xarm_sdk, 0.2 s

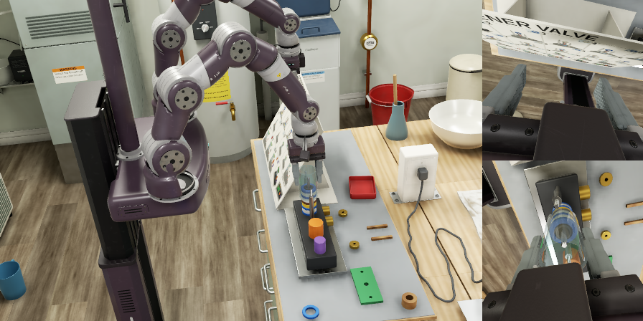R 420 -78 191, 1 1 -100, 100 -1 1, 52. L 424 234 314, 0 0 -100, 0 -100 0, 94. Base. Camera 221 -1419 1131, 1 84 -54, 99 -7 -9
right.set_servo_cartesian([420.3, -77.8, 191.3, 179.2, -0.6, 89.5])
right.set_gripper_position(468)
left.set_servo_cartesian([424.0, 234.2, 313.7, -179.9, 0.0, 0.0])
left.set_gripper_position(850)
base.move(0.0, 0.0, 0.0)

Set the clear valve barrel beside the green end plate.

right.set_servo_cartesian([420.7, -78.0, 238.6, 179.7, -0.4, 89.5])
right.set_gripper_position(396)
left.set_servo_cartesian([424.1, 234.2, 313.7, -179.9, -0.1, 0.0])
base.move(0.2, 0.1, 0.0)
